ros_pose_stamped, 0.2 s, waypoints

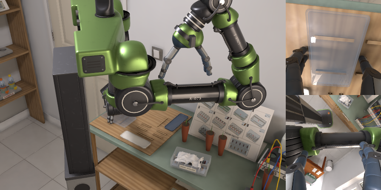R 244 -236 1645, 0 0 -100, 100 0 0, 126, tips 0 -75 146, 12 74 147, -12 74 147. L 130 641 874, 0 0 -100, 76 65 0, 126, tips 0 74 146, 12 -73 146, -12 -73 147. Base. Camera -67 -1083 2128, 17 83 -54, 98 -21 0
right_pose: {position: {x: 0.2445, y: -0.2358, z: 1.6448}, orientation: {x: -0.707, y: -0.707, z: 0.001, w: 0.001}}
right_gripper: {position: 0.1261}
right_thumb: {thumb_x: 0.0000, thumb_y: -0.0749, thumb_z: 0.1456}
right_index: {index_x: 0.0115, index_y: 0.0736, index_z: 0.1467}
right_middle: {middle_x: -0.0115, middle_y: 0.0736, middle_z: 0.1467}
left_pose: {position: {x: 0.1304, y: 0.6406, z: 0.8739}, orientation: {x: -0.421, y: -0.907, z: 0.001, w: 0.002}}
left_gripper: {position: 0.1261}
left_thumb: {thumb_x: 0.0000, thumb_y: 0.0743, thumb_z: 0.1457}
left_index: {index_x: 0.0115, index_y: -0.0731, index_z: 0.1464}
left_middle: {middle_x: -0.0115, middle_y: -0.0730, middle_z: 0.1465}
base: {forward: 0.0000, left: 0.0000, turn_left: 0.000}

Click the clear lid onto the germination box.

right_pose: {position: {x: 0.2444, y: -0.2355, z: 1.6449}, orientation: {x: -0.707, y: -0.707, z: 0.001, w: 0.001}}
left_pose: {position: {x: 0.1303, y: 0.6406, z: 0.8735}, orientation: {x: -0.421, y: -0.907, z: 0.002, w: 0.002}}
left_gripper: {position: 0.1172}
left_thumb: {thumb_x: 0.0000, thumb_y: 0.0655, thumb_z: 0.1456}
left_index: {index_x: 0.0115, index_y: -0.0684, index_z: 0.1462}
left_middle: {middle_x: -0.0115, middle_y: -0.0689, middle_z: 0.1464}
base: {forward: 0.0000, left: 0.0002, turn_left: 0.000}
